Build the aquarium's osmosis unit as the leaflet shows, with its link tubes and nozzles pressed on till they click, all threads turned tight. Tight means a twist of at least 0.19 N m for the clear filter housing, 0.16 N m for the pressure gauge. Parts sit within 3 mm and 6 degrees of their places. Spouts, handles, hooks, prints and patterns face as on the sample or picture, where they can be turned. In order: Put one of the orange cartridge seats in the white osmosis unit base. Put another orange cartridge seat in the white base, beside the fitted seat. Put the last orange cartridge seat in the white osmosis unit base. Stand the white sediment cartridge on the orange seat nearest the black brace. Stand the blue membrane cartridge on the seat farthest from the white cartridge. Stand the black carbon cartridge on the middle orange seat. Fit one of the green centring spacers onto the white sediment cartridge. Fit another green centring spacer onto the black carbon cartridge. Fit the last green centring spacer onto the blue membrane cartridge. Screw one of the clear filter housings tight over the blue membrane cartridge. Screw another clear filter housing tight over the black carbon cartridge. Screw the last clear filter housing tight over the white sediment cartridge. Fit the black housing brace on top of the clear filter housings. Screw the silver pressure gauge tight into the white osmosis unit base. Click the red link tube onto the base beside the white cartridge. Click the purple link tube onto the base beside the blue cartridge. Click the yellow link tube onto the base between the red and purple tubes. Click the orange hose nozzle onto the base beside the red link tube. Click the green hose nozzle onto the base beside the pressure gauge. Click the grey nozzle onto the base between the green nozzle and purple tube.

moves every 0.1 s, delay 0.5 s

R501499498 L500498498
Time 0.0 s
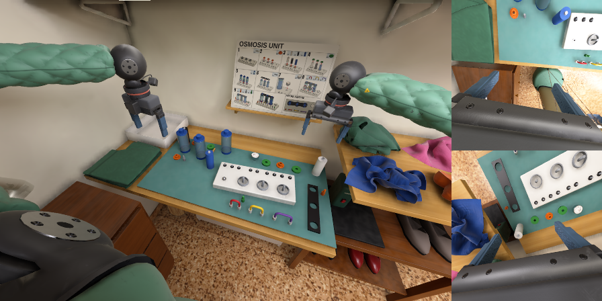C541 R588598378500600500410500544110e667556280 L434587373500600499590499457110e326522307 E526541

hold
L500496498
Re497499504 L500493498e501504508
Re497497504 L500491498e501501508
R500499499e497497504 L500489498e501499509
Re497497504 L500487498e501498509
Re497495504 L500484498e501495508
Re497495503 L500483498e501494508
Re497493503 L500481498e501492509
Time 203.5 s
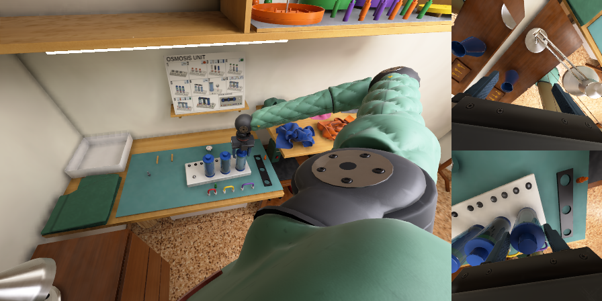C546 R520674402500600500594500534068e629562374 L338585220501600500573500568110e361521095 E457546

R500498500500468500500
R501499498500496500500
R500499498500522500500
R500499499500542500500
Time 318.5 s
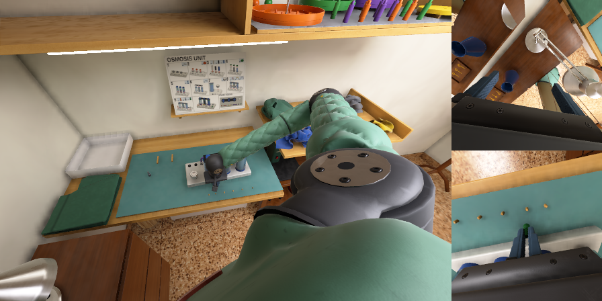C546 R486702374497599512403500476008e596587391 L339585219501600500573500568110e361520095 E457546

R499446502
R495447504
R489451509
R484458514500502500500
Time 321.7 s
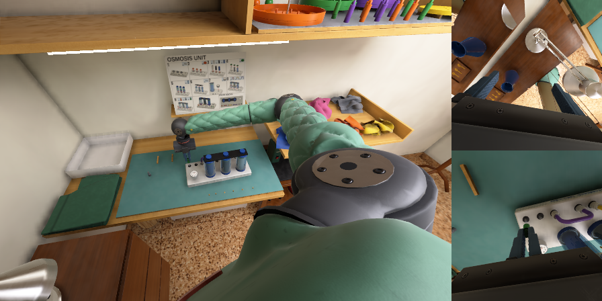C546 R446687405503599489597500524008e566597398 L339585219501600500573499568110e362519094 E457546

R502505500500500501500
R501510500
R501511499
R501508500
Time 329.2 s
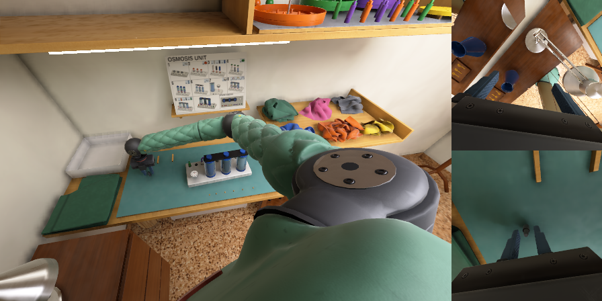C546 R390703393499600500597501524029e512612390 L340586219501600500573499568110e363519095 E457546

hold
hold
hold
hold
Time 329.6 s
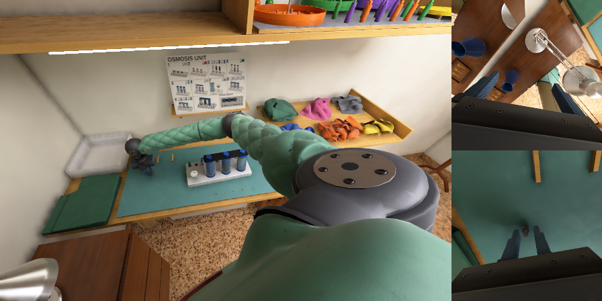C546 R390703393499600500597500524008e512612390 L340586219501600500573499568110e363520095 E457546

R503490500
R508481501
R522477505
R536479507
R546480510
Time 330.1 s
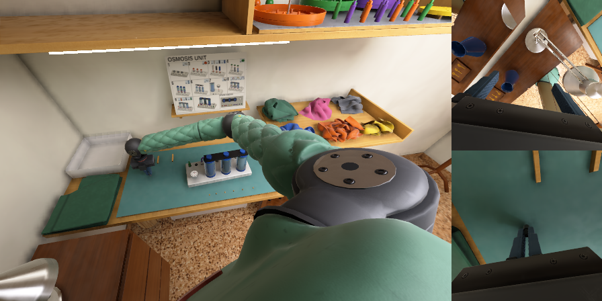C546 R390703393499600500597500524008e512612390 L340586219501600500573499568110e363520095 E457546

R551481511
R552481511e542484510
R552481511
R552481511
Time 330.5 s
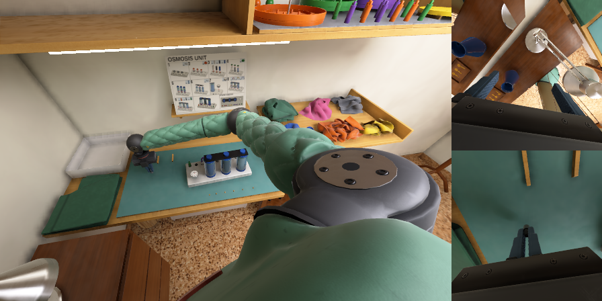C546 R398695394499600501597501524008e522608394 L340586219501600500573499568110e364519095 E457546

R552482511
R552482511
R551483511
R548489510
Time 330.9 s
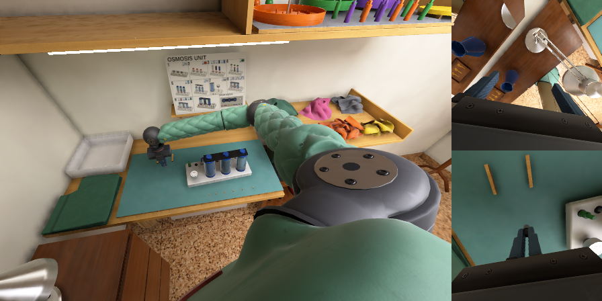C546 R419687399499600501597501524008e543601398 L339585219501600500573499568110e363519094 E457546

R543498509
R532512507
R519522504
R509521502
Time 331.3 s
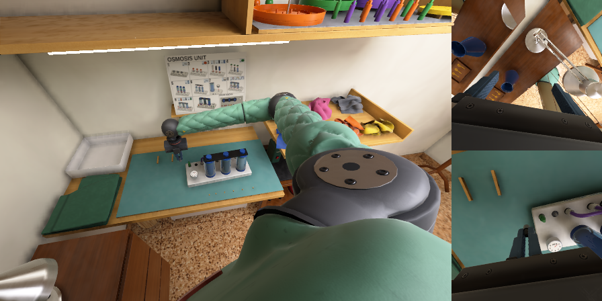C546 R443679405499600501597501524008e565594399 L339585219501600500573499568110e362519095 E457546

R504514501e495504500
R501507499
R501502499
hold
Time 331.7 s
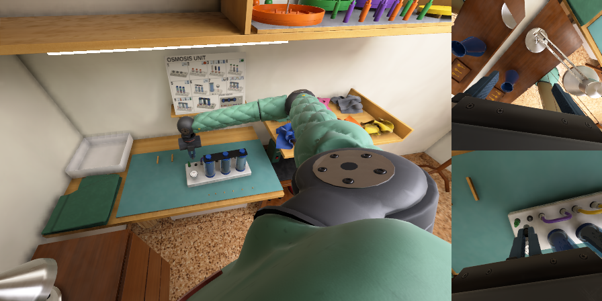C546 R454684407499600500597501524008e575592397 L339585219501600500573499568110e361520095 E457546

hold
R501499500
R501500500
hold
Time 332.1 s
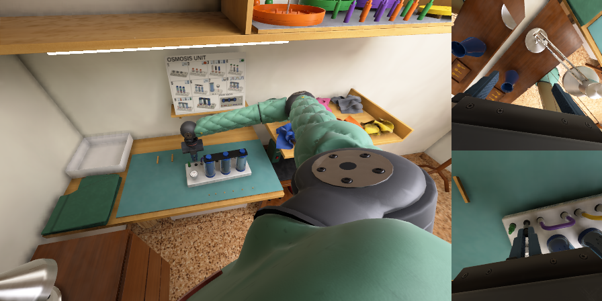C546 R455688407500600500597500524008e576593396 L339586219501600500573499568110e362520095 E457546

hold
R500499500
hold
hold
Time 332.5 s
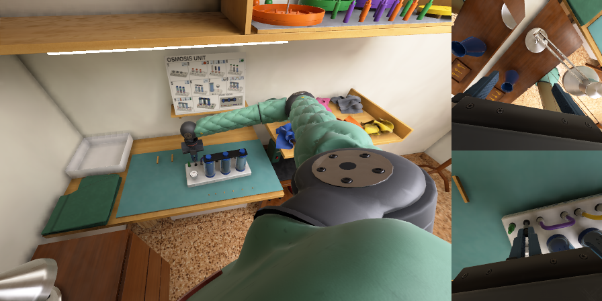C546 R455688407499600500597500524008e575593397 L339585219501600500573499568110e362520095 E457546

hold
hold
hold
hold
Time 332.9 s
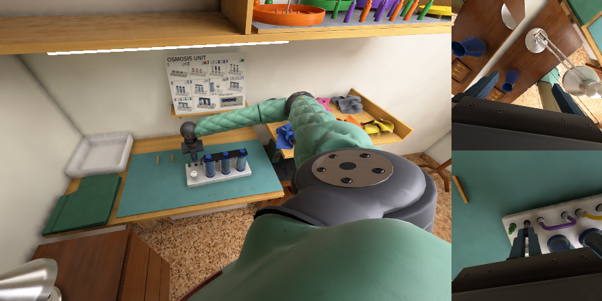C546 R455688407499600500597500524008e575594397 L339585219501600500573499568110e362520095 E457546

R502505499
R502510499
R502511499
R502508499
R502505499
R501503499
hold
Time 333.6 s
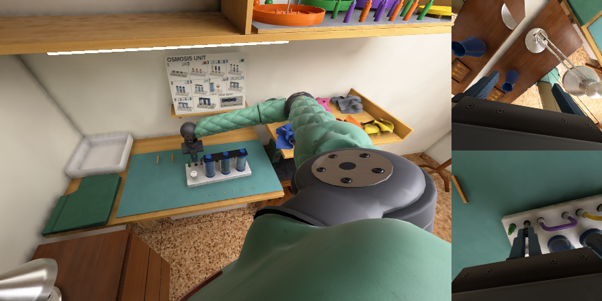C546 R455691407500600500597500524008e575595396 L339586219501600500573499568110e362520095 E457546

hold
R502507500
R502510500
R501512499
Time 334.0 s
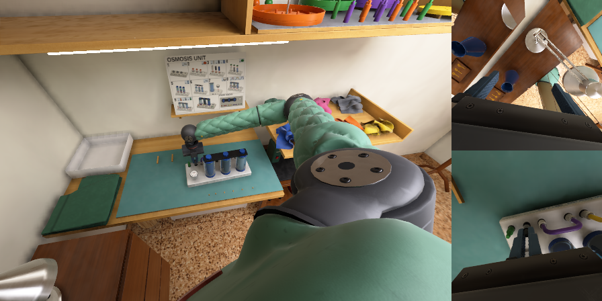C546 R455693407499600501597500524008e574596396 L339586219501600500573499568110e362520095 E457546

R501516499
R502517499
R502517500
hold
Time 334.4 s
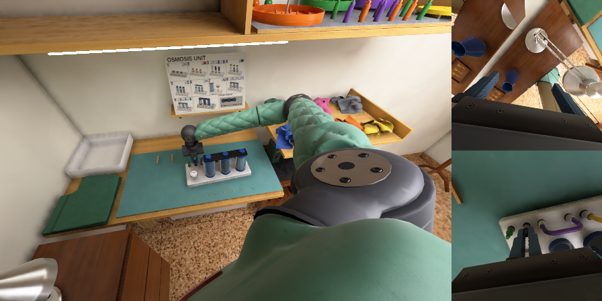C546 R455694408500600500597500524008e574596397 L339586219501600500573499568110e361520095 E457546

R502514499
R502510499
R502505499
R501501499
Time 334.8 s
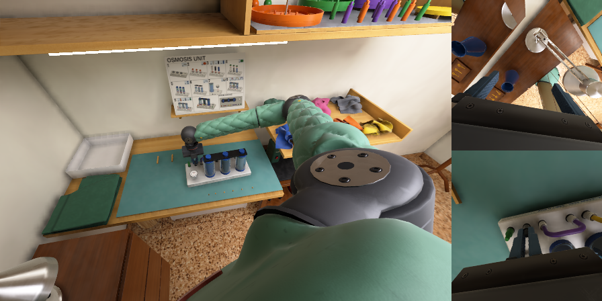C546 R454695408500600501597500524008e573597397 L338586220501600500573499568110e360521097 E457546

R501497499
R501496499
hold
hold
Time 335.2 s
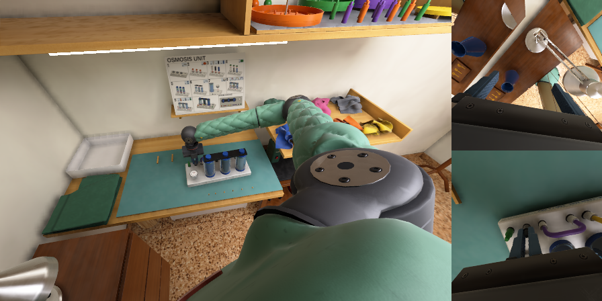C546 R455695408500600501597500524008e573597397 L338586220501600500573499568110e360522096 E457546

hold
R501496499500500500510
hold
hold
